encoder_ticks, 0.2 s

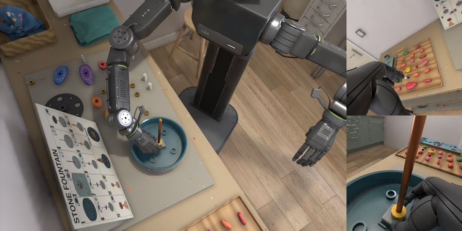R joints 69 18 -89 56 125 -60 -40, 530 4 61, -47 19 -87, 36 93 1, 16, tips 13 19 104, 13 60 105, 6 36 62, -8 34 55, -18 32 50. L joints -59 75 86 126 85 -81 21, 379 425 324, 0 0 -100, -100 0 0, 81, tips 13 10 103, 18 -89 104, 3 -90 105, -11 -90 102, -24 -88 86. Torso joints 741. Base. Camera 884 227 1068, -43 -21 -88, -55 83 7
2833,2256,1035,2684,3469,1370,1598,16,13,19,104,13,60,105,6,36,62,-8,34,55,-18,32,50,1378,2904,3022,3480,3018,1127,2292,81,13,10,103,18,-89,104,3,-90,105,-11,-90,102,-24,-88,86,741,0,0,2048

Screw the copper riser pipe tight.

2832,2203,1054,2588,3483,1268,1493,11,13,22,104,13,55,105,6,36,62,-8,34,55,-17,32,50,1378,2904,3023,3482,3019,1126,2294,81,13,10,103,18,-89,104,3,-90,105,-11,-90,102,-24,-88,86,741,0,0,2048
